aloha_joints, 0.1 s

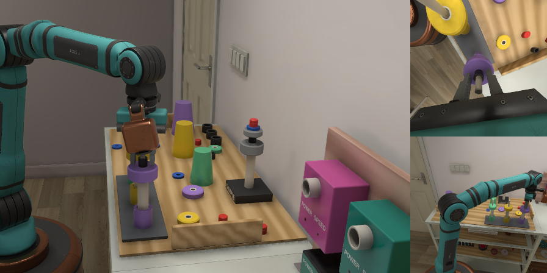R joints 20 9 83 0 88 52, 709 -234 1017, 0 0 -100, 95 31 0, 34. Base. Camera 1163 -1150 1436, -29 90 -33, 95 32 4
[0.348, 0.155, 1.454, 0.001, 1.530, 0.905, 0.31, 0.000, 0.000, 0.000]

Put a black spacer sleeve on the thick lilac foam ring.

[0.348, 0.156, 1.454, 0.002, 1.532, 0.905, 0.31, 0.000, 0.000, 0.000]
